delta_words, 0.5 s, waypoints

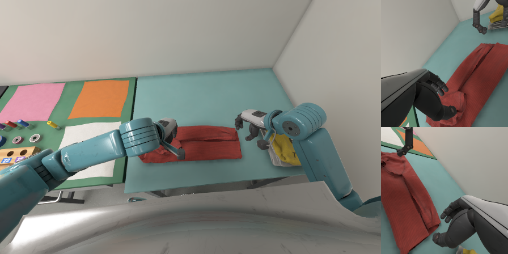R 199 480 256, 1 100 -6, -40 5 92, 38, tips 15 21 124, 21 73 125, 4 73 125. L -70 471 215, 0 100 -8, -18 -8 -98, 38, tips 15 -20 124, 21 -73 125, 4 -73 125. Base. Head -6 60. Camera 578, 0 87 50, 100 0 0

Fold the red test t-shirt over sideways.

R down 10 near 28 tipaway 3 ccw 32 tipleft 1 open 1t500500500i500500500m500500500 L right 106 down 4 away 44 tipaway 5 cw 29 tipright 1 open 1t500500500i500500500m500500500 B500500500
